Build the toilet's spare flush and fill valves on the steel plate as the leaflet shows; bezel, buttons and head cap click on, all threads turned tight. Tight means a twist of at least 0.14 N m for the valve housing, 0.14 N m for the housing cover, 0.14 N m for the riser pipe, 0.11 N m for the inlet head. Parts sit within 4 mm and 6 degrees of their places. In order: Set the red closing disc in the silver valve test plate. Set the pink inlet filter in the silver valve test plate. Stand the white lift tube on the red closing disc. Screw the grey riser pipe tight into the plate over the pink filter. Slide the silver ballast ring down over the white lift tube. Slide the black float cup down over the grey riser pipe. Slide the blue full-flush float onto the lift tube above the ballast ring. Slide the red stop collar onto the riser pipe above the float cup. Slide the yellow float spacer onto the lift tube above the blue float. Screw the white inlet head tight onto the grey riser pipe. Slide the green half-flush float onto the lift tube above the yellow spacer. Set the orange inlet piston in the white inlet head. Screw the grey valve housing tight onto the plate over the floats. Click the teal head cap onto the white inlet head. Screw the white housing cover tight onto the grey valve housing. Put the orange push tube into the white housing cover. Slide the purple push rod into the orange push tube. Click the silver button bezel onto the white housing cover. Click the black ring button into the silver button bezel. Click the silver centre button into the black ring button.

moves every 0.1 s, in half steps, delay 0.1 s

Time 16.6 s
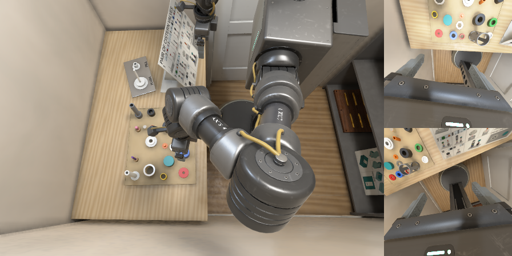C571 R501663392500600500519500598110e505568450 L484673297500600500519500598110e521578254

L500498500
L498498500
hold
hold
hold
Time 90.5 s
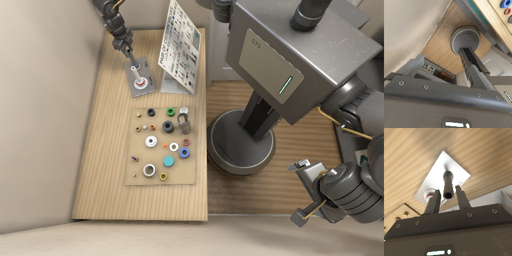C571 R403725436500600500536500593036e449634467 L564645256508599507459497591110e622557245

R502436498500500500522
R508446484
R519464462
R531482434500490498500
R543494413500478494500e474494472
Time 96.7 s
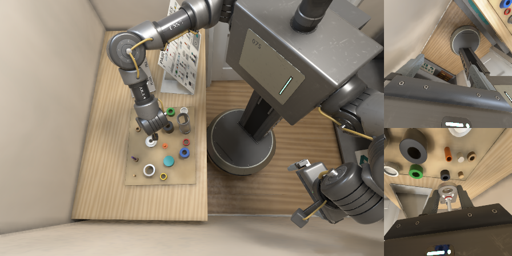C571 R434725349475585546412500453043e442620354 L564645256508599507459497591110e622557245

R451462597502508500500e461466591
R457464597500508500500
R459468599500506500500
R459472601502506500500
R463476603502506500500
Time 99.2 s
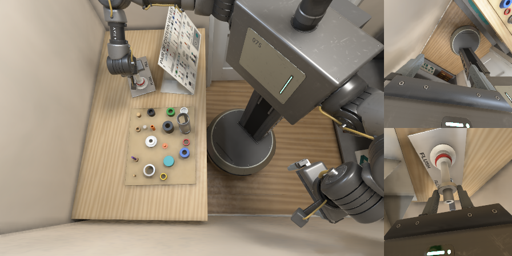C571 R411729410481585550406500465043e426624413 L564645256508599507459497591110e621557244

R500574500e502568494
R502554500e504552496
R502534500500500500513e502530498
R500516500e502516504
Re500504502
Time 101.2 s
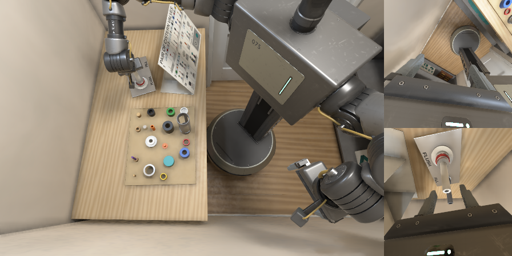C571 R412718403480586547408500461056e427618415 L564645256508599507459497591110e622558245

R532524390484464492500
R540526391480456488500e499506460
R548528393478450484500e500506466
R554530395478446480500
R559532397478444476500
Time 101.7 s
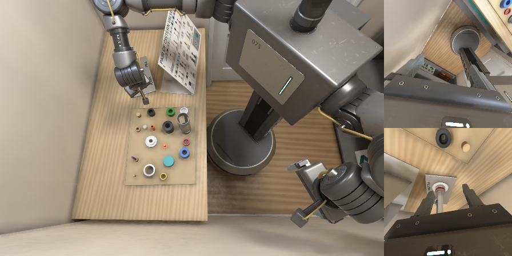C571 R422725375476594525428500431068e427620402 L564645256508599507459497591110e622557245

R565530401480444476500
R571532409484448476500e498542478
R579532413488450476500
R581534419490456476500
R579532431492464480500
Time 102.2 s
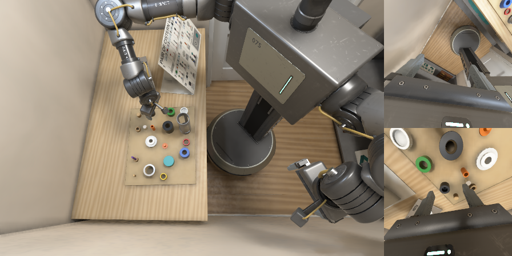C571 R441733350491600504468501405068e427629395 L564645256508599507458497591110e621557244

R573526443494472486500
R555522461496484492500
R534516478
R516508492
hold
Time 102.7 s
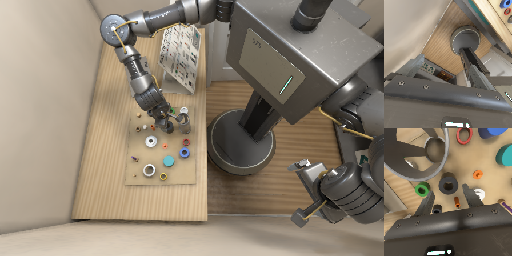C571 R455739339500600500484500401068e429636384 L564645256508599507459497591110e621557244

hold
hold
R498512500
R496526500
R496538500
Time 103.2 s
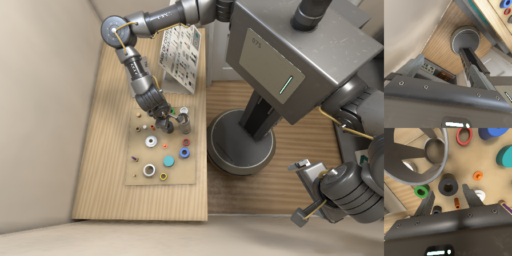C571 R455741339500600500484500401068e429637383 L564645256508599507459497591110e621557244

R498542500e504526494
R500536502e504520492
R500522500
R500508500500500500500
R500502500
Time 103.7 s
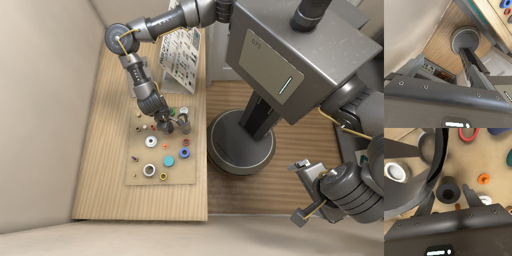C571 R455749339500600500484500401068e430643382 L564645256508599507459497591110e622557245

hold
R500500500500500500474
hold
hold
hold
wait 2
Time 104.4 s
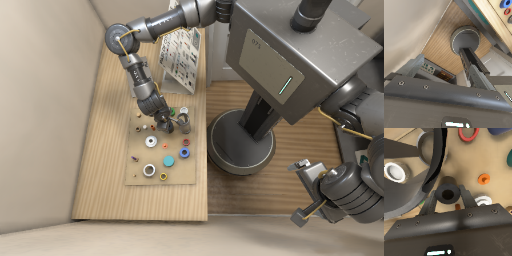C571 R455749339500600500484500401053e430643382 L564645256508599507459497591110e622557245

hold
R500500500
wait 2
R500484500
R496464504
R482438516
R468422532
R455420547
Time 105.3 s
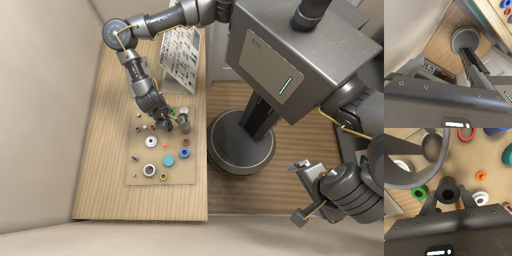C571 R453742340500600500484500401053e429638384 L564645256508599507459497591110e622557245

R447428559
R441438567e493446588
R441446571e499454590
R441450575e505464594
R443454579e509470598
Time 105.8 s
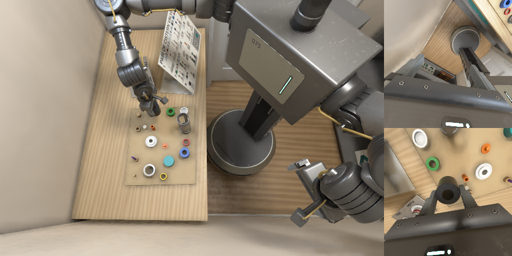C571 R439724356500600500484500401053e426624406 L564645256508599507459497591110e622557245

R443458583e515474596
R445464587e519480594
R447468591e525488594
R447468591e527492586
R451472593e531494586
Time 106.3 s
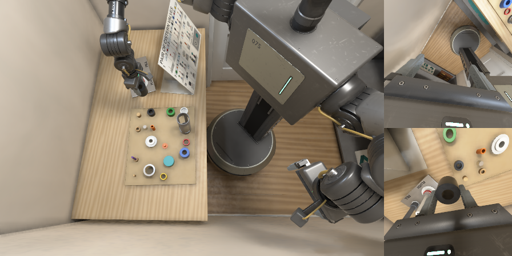C571 R424714378500600500484500401053e430618432 L564645256508599507459497591110e622557245

R453474593
R457480595
R459480599
R461486601
R465490604
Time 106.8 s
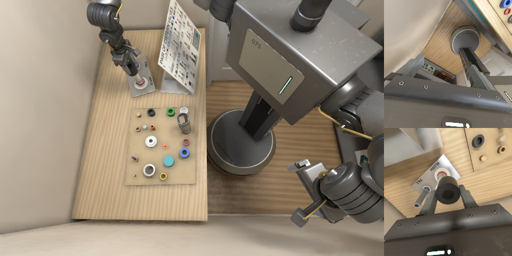C571 R412707403500600499484500401053e439619453 L564645256508599507459497591110e622557245

R467494604
R471502602
R477512592
R483522580
R489526552
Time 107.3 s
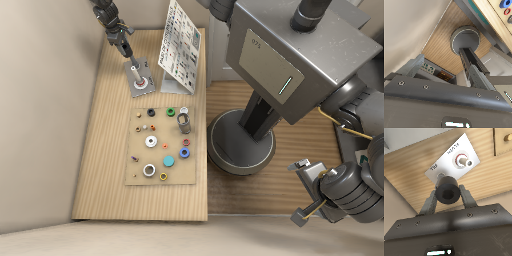C571 R404707429501600499484499401053e449624467 L564645256508599507459497591110e622557245

R496526526
hold
R500504500
hold
hold
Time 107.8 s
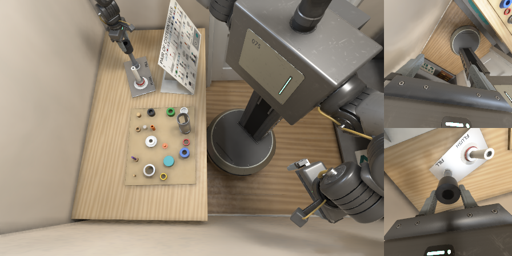C571 R403712436500600500484500401053e450627469 L564645256508599507459497591110e622557245

hold
R500504502
R498510502
R500514502
R500520500
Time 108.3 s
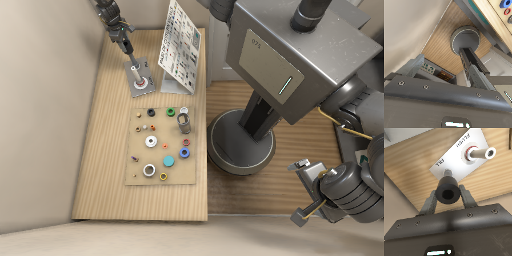C571 R403713437500600500484500401053e450627469 L564645256508599507459497591110e622557245

R500536500
R500554500
R500570500
R500576500e488524484 Le500500498
R500576500
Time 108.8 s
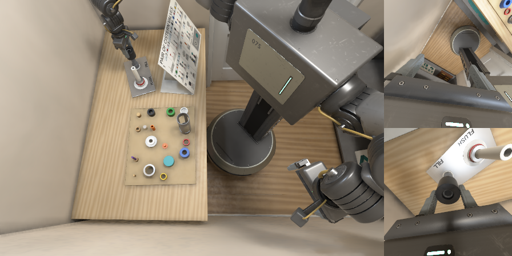C571 R403727437501600500484500401053e448628466 L564645256508599507459497591110e622557245

R502568500
R500548500
R500530500500500502513
R500514500
R502504500500500500500
